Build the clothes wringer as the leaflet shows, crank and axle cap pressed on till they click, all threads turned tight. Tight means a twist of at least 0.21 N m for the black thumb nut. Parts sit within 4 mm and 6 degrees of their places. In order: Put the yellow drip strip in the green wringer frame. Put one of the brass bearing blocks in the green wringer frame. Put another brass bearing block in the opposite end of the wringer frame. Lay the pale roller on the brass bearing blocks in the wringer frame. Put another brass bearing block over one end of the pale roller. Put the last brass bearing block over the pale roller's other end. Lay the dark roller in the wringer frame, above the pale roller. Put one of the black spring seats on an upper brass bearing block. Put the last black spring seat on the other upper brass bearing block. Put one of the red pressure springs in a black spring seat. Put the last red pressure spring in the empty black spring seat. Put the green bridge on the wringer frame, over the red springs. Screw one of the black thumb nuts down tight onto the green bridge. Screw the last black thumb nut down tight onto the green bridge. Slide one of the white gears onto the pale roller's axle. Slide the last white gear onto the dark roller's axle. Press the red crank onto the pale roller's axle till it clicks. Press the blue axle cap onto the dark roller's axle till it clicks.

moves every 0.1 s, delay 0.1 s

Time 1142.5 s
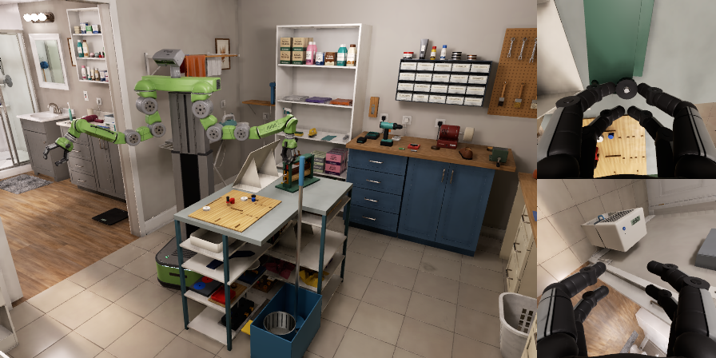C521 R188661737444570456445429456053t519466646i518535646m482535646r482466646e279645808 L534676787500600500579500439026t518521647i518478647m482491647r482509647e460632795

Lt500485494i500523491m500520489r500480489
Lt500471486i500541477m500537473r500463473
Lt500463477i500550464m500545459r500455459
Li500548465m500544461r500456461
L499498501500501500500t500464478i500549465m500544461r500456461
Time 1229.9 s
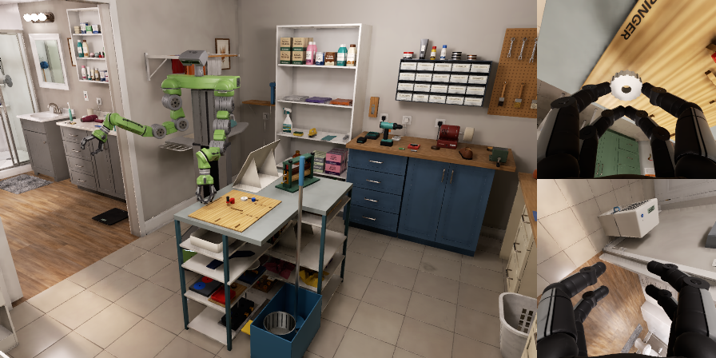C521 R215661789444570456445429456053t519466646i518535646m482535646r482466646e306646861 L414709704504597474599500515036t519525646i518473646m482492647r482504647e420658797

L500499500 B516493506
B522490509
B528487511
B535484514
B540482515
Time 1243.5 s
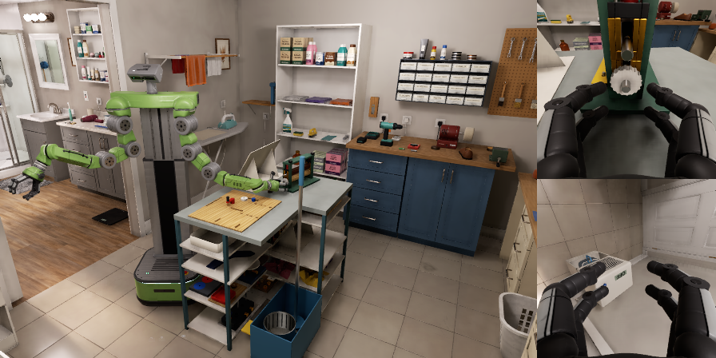C521 R192679653458570443459429443053t519466646i518535646m482535646r482466646e260664747 L523716783564528572575500434052t519534647i518466646m482467647r482533647e411686763

L458492472485505514500
L452490471481508520500t500496500i500504500m500504500r500496500
L450488471478510524500i500505500m500506499r500494499
L450487471478510526500t500499500i500501500m500501500r500499500
L451488471478510527500t500498499i500503499m500503499r500497499
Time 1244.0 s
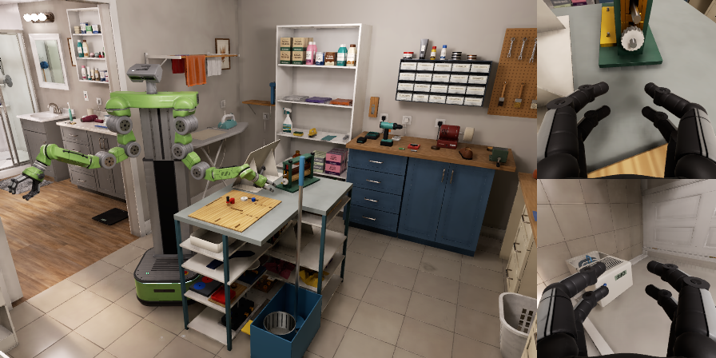C521 R192679653458570443459429443053t519466646i518535646m482535646r482466646e260664747 L499712767555569547565500424045t519530647i518469647m482470646r482529646e395685767

L452490471479510529500t500499500i500501500m500500501r500500501
L452492471479510530500m500501500r500499500
L452494471481510530500
L454498473483509529500
L461501477485508525500
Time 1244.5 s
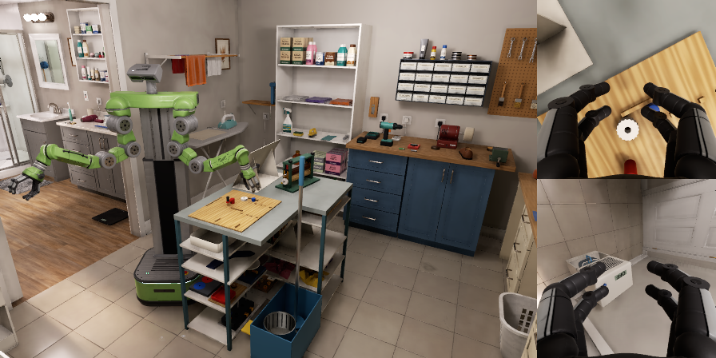C521 R192679653458571443459429443053t519466646i518535646m482535646r482466646e260664747 L475710752523596514551501414043t519529647i518470646m482471647r482529647e394677768

L473502483489505519500r500501500
L484502490494503512500
L493501496497501506500
hold
hold
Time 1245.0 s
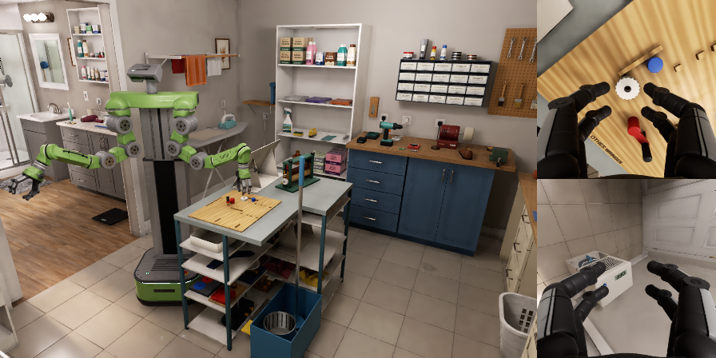C521 R192679653458571443459429443053t519466646i518535646m482535646r482466646e260664747 L465711745500600500545500411043t519529647i518470647m482471647r482530647e395671768

L500504501
L500509500
L500515499
L500520499
L499520500
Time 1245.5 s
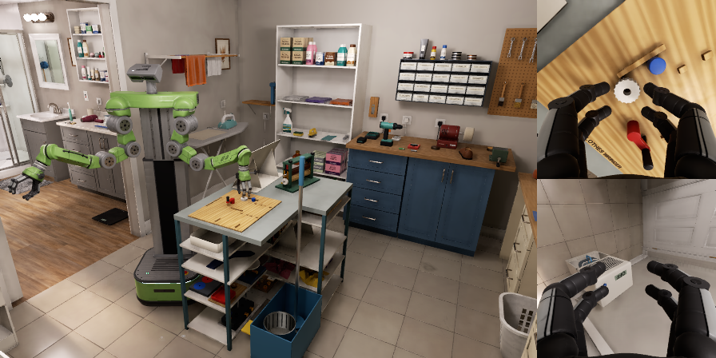C521 R192679653458571443459429443053t519466646i518535646m482535646r482466646e260664747 L465716744500600500545500411043t519529647i518470647m482471647r482530647e395674768

L500517501
L500510501500500500500
L500506501
hold
Lt500497500i500503500m500503500r500497500
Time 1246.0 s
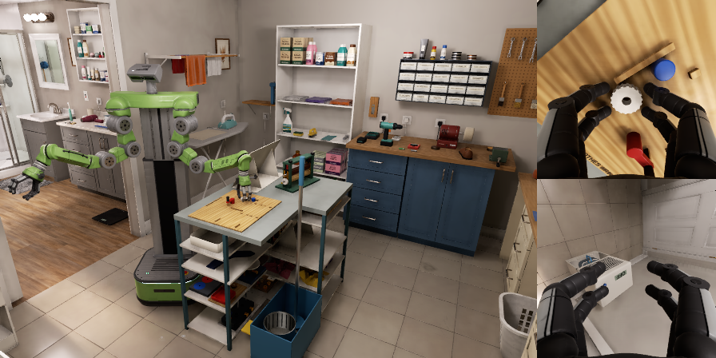C521 R192679653458571443459429443053t519466646i518535646m482535646r482466646e260664747 L465722744500600500545500411043t519529647i518470646m482471647r482530646e394677768

Lt500495500i500505500m500505500r500495500
hold
Lt500495500i500505500m500505500r500495500
Lt500495500i500505500m500505500r500495500
Lt500495500i500505500m500505500r500495500
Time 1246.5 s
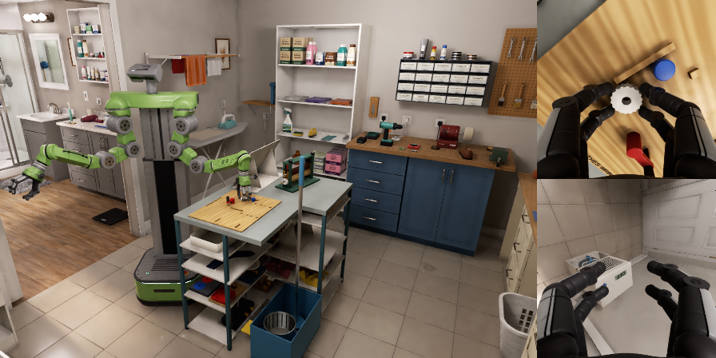C521 R192679653458571443459429443053t519466646i518535646m482535646r482466646e260664747 L465722744500600500545500411030t519522647i518476646m482477647r482524646e394677768

Lt500495500i500505500m500505500r500495500
Lt500495500i500505500m500505500r500495500
Lt500495500i500505500m500505500r500495500
Lt499500500i500501500m500499500r500495500
Lt499496499i500505499m500505499r500496499
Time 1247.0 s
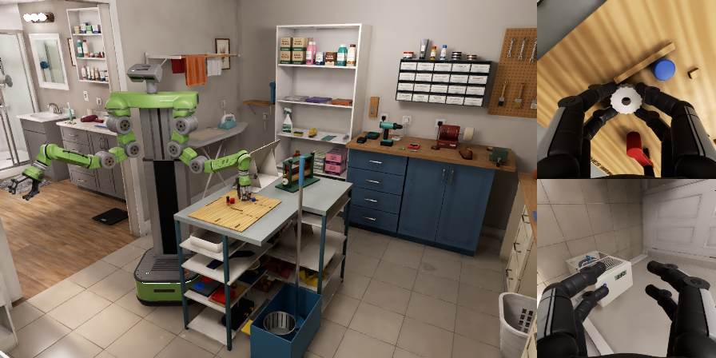C521 R192679653458571443459429443053t519466646i518535646m482535646r482466646e260664747 L465721744500600500545500411022t519518647i518480647m482481647r482519647e394677768

Lt500491497i500512496m500513496r500489496
Lt500486494i500520492m500520492r500483493
Lt500485494i500521491m500521491r500482492
Li500519492
L500498501m500519492
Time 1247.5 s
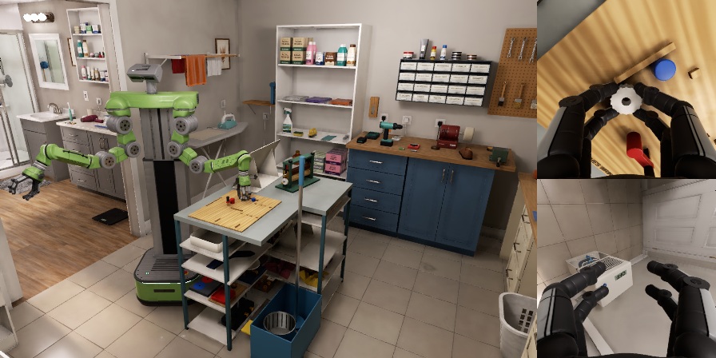C521 R192679653458571443459429443053t519466646i518535646m482535646r482466646e260664747 L464722744500600500545500411018t519516646i518482646m482483646r482517646e394677768

L500495501
L500488501
L501481502
L506476505502499496500
L514476509505498490500
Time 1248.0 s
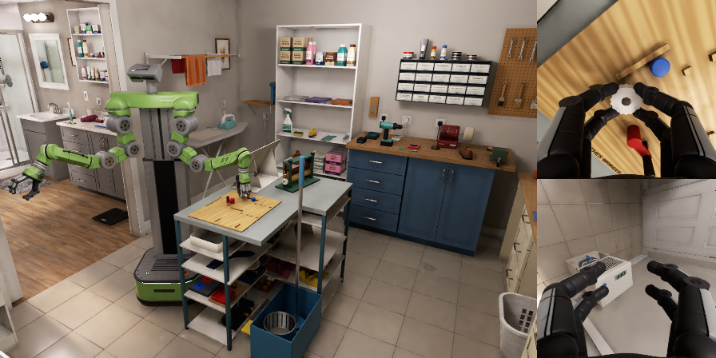C521 R192679653458571443459429443053t519466646i518535646m482535646r482466646e260664747 L465715745502600501545500411018t519516646i518482646m482483646r482517646e395674768

L526483517511495481500
L537490525516492473500
L544495529519491468500
L547497530521491466500
L548499530523490466500
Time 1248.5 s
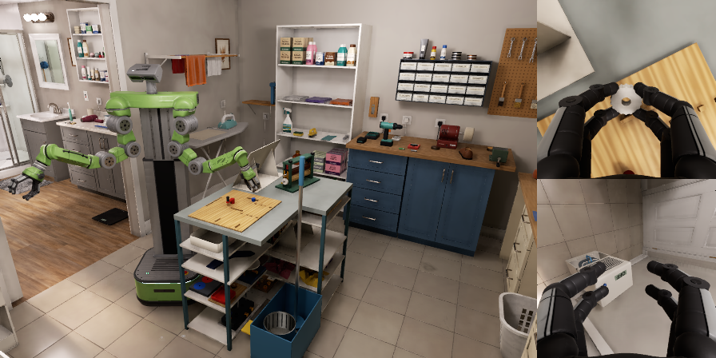C521 R192679653458571443459429443053t519466646i518535646m482535646r482466646e260664747 L482709756538589526555501417018t519516646i518482646m482483646r482517646e393679768

L549498531524490466500
L550499531526491467500
L550500530527491468500
L549500529527491470500
L546500527526492473500
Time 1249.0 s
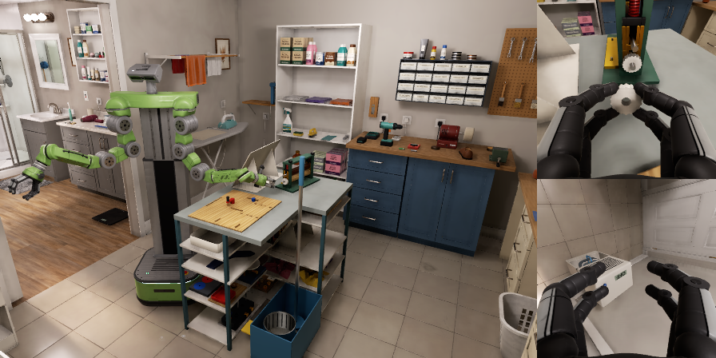C521 R192679653458571443459429443053t519466646i518535646m482535646r482466646e260664747 L511707775566530569572501430018t519516646i518482646m482483646r482516646e400689764

L535501520520495480500
L523501513514498487500
L510499507507499493500
L503499503
hold
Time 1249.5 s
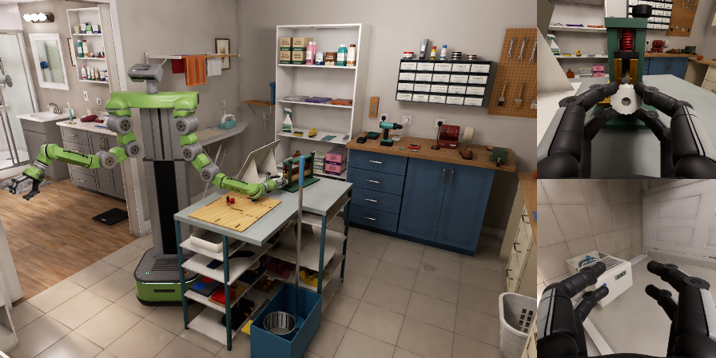C521 R192679653458570443459429443053t519466646i518535646m482535646r482466646e260664747 L522706781565500576576500435018t519516646i518482646m482483646r482516646e411688761

hold
L499496501
L499492502
L500488503499500501500
L501486504
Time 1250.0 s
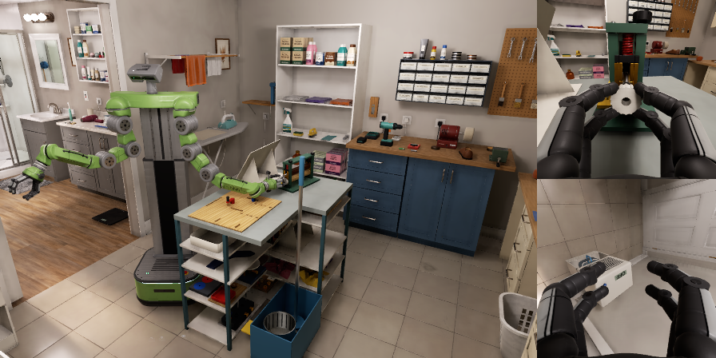C521 R192679653458570443459429443053t519466646i518535646m482535646r482466646e260664747 L522705781566500576576500434018t519516646i518482646m482483646r482516646e411688761

L503488505
L503494506
L504497506
L503499505
L502500504
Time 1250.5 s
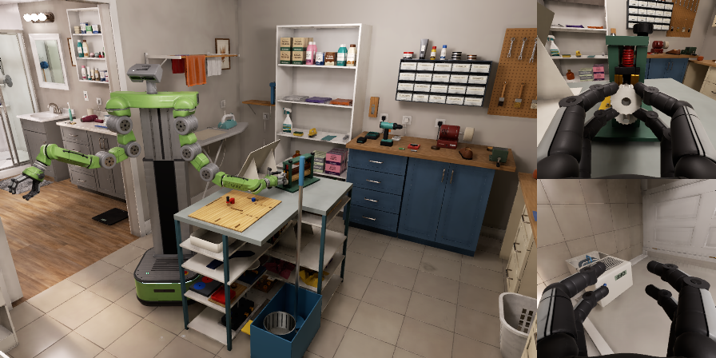C521 R192679653458571443459429443053t519466646i518535646m482535646r482466646e260664747 L524701784565501576576500435018t519516646i518482646m482483646r482516646e411687762

L501499503
hold
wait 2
L501500502
L503500504
L505500508
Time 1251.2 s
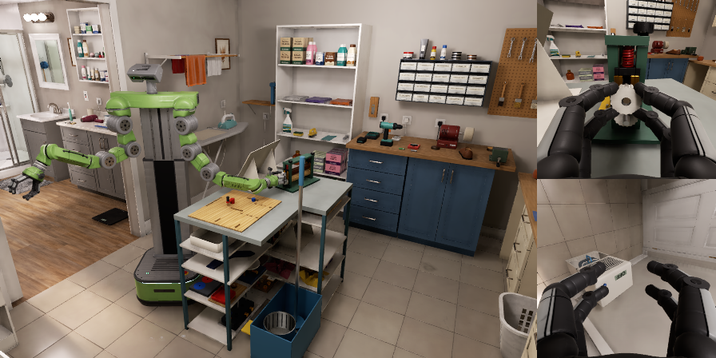C521 R192679653458571443459429443053t519466646i518535646m482535646r482466646e260664747 L524701785566501576576500434018t519516646i518482646m482483646r482516646e412687762

L507499510
L506499508
L504500506
hold
hold
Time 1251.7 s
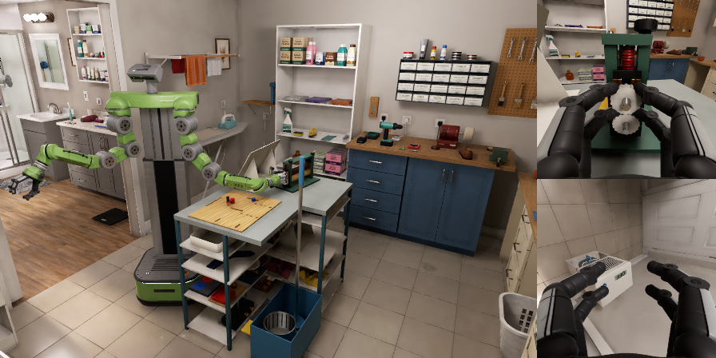C521 R192679653458570443459429443053t519466646i518535646m482535646r482466646e260664747 L527701788565501576576500435018t519516646i518482646m482483646r482516646e414686763

hold
Lt500493498i500510497m500510497r500491497
Lt500499500i500501500m500501500r500499500
Lt500501500i500499500m500499500r500501500
Lt500501500i500499500m500499500r500501500
Lt500502499i500498499m500498499r500502499
Lt500502499i500498499m500498499
Lt499508500i500492500m500492500r500508500
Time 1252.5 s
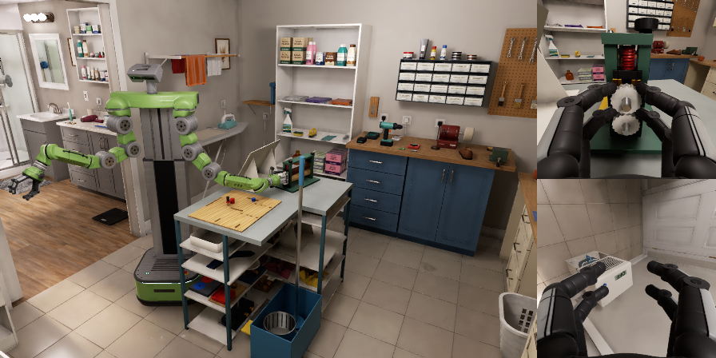C521 R192679653458570443459429443053t519466646i518535646m482535646r482466646e260664747 L527701788565501576576500435024t519520646i518479646m482480646r482520646e414686763

Lt499509500r500509500
Lt499506501i500496501r500506501
Lt500501500m500498500
L498499499
L494499495r500499500
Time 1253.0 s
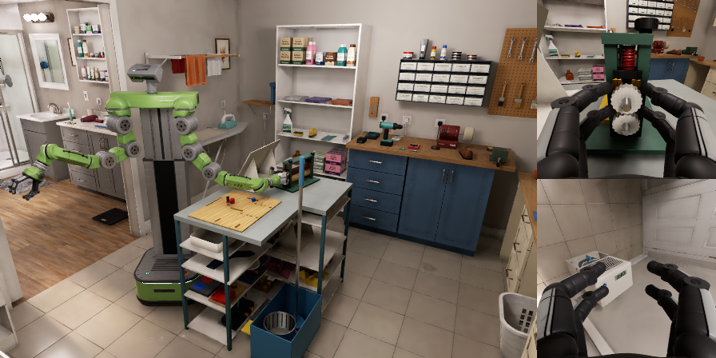C521 R192679653458570443459429443053t519466646i518535646m482535646r482466646e260664747 L527701788565501576576500435037t519527647i518473647m482473646r482527647e414686763

L486499487497500502500
L475499478494499505500
L465498472488498510500
L458498469480497517500
L454497468474496522500t500498500i500504499m500503500r500497500
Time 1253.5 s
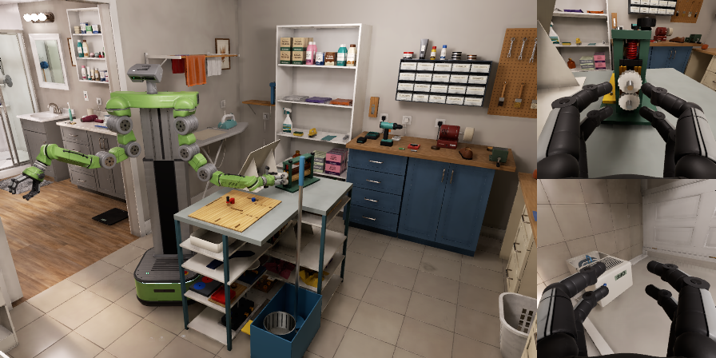C521 R192679653458570443459429443053t519466646i518535646m482535646r482466646e260664747 L514701776562523575577500436037t519527647i518473647m482473646r482527646e405687762

L452498467471495524500t500493498i500511497m500509498r500490498
L452500468469495525500t500498499i500504499m500503499r500496499
L453500468468495525500t500501501i500497501m500498501r500502501
L453500469467496525500r500505501
L453500469467496524500t500502501m500497501
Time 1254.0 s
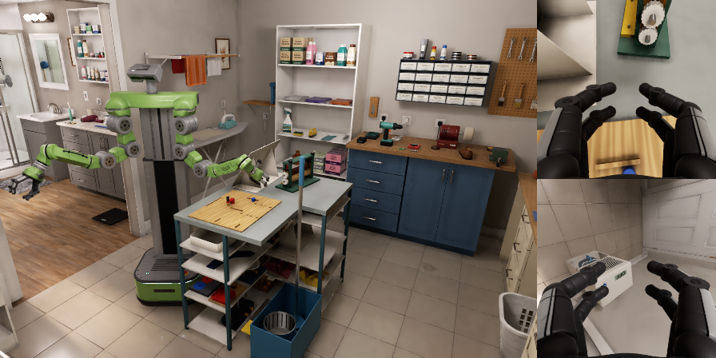C521 R192679653458570443459429443053t519466646i518535646m482535646r482466646e260664747 L488703758536579550581500441033t519525647i518476647m482475647r482524647e402679761

L453500469467495524500
L453500469467495523500
L453501470466495523500
L453503471466495523500
L454503472467495522500
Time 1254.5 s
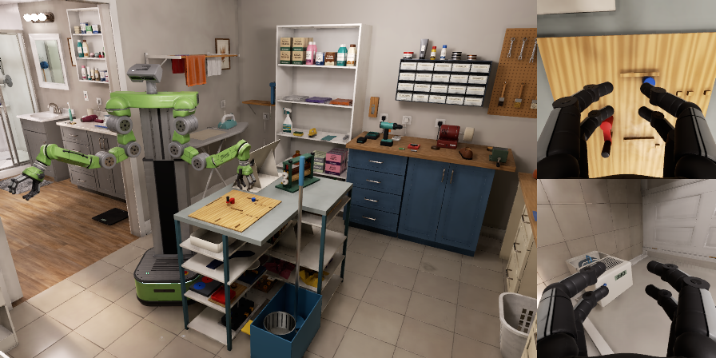C521 R192679653458570443459429443053t519466646i518535646m482535646r482466646e260664747 L466704742502600502585499447035t519525647i518475647m482475647r482525646e399671766

L456503473468496520500
L463502478473497516500
L474502485480497512500
L485501492488498508500
L494501497
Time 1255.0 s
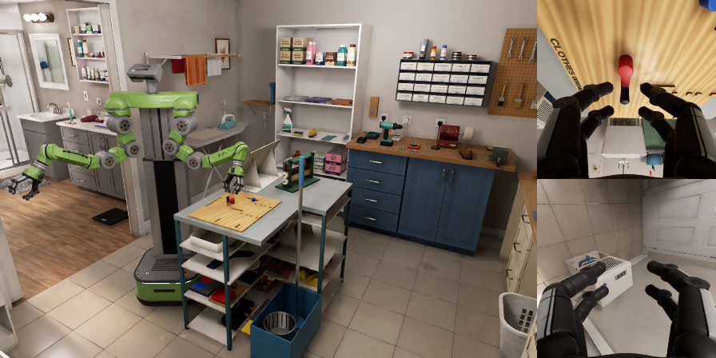C521 R192679653458571443459429443053t519466646i518535646m482535646r482466646e260664747 L447705729477588458588500452035t519525647i518475647m482475647r482525646e390672771

hold
hold
hold
hold
L501504502e500500500
L501509502e500501500
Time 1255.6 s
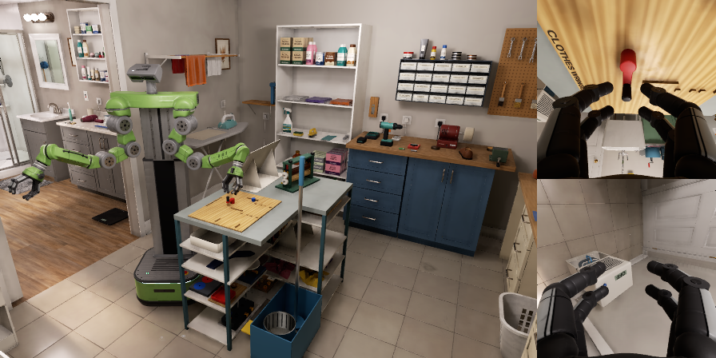C521 R192679653458571443459429443053t519466646i518535646m482535646r482466646e260664747 L446705729476587456588500452035t519525647i518475647m482475647r482525646e389672772

L502516502500501500500e498504501
L502522502e498508501
L501522502
L500518501
L500511501
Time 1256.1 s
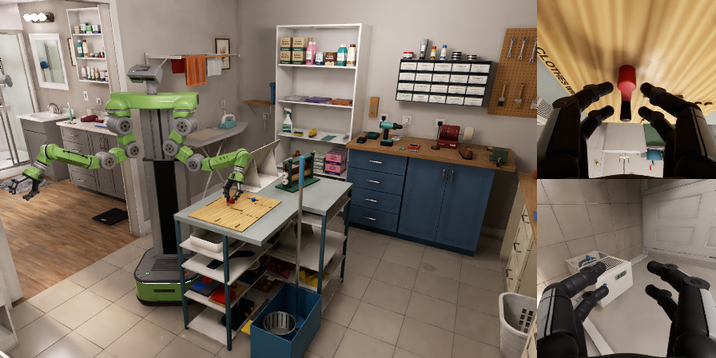C521 R192679653458571443459429443053t519466646i518535646m482535646r482466646e260664747 L447715729475587456587501451035t519525647i518475647m482475647r482525646e389676772

L500506501
L500502501
Lt500497500i500503500m500503500r500498500
L500500501t500495500i500506500m500505500r500495500
Lt500495500m500505500
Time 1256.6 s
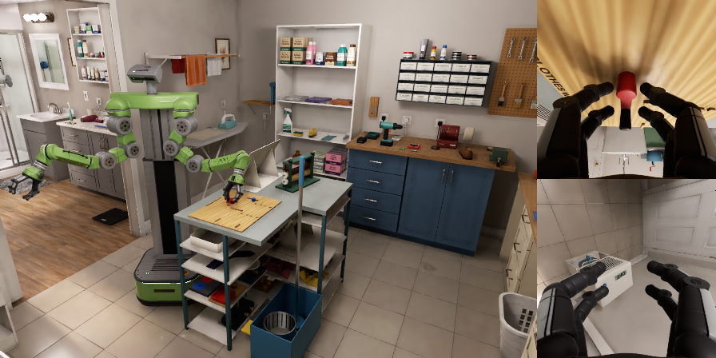C521 R192679653458571443459429443053t519466646i518535646m482535646r482466646e260664747 L447717729475587456587500451030t519523647i518477647m482477647r482524646e388677772

Lt500495500i500506500m500505500r500495500
Lt500495500i500506500m500505500r500495500
Lt500499500i500501500m500505500r500495500
Lm500505500r500495500
Lm500505500r500495500
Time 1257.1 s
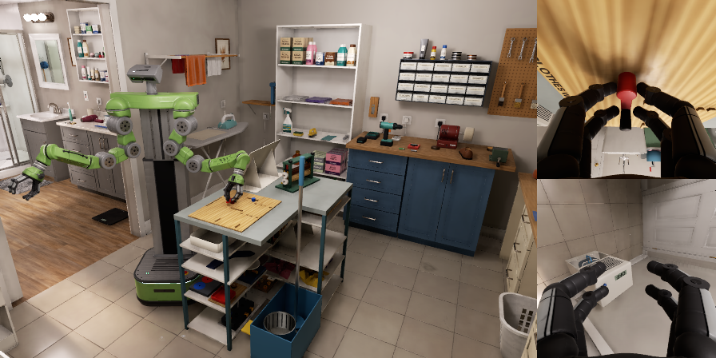C521 R192679653458571443459429443053t519466646i518535646m482535646r482466646e260664747 L447717729475587456587500451024t519520647i518480647m482484647r482516646e388677772

Lm500505500r500495500
Lm500505500r500495500
Lm500505500r500495500
Lm500505500r500495500
Lm500506500r500495500
